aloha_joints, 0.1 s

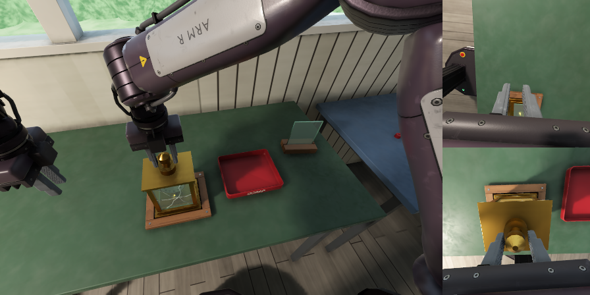R joints 141 -14 -134 88 -32 51 -168, 462 89 212, 0 0 -100, 13 -99 0, 38. L joints 155 57 -144 119 -80 28 52, 407 316 233, 0 0 -100, 100 8 0, 20. Torso joints 691. Base. Head -8 48. Camera 134 -8 601, 67 -10 -74, -14 -99 0
[2.706, 1.003, -2.518, 2.069, -1.405, 0.496, 0.910, 0.18, 2.458, -0.236, -2.330, 1.530, -0.552, 0.888, -2.939, 0.35, 0.691, 0.000, 0.000, 0.000, -0.142, 0.829]

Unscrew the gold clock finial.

[2.707, 1.003, -2.518, 2.069, -1.405, 0.497, 0.911, 0.18, 2.445, -0.228, -2.307, 1.526, -0.602, 0.874, -2.826, 0.35, 0.691, 0.000, 0.000, 0.000, -0.140, 0.830]
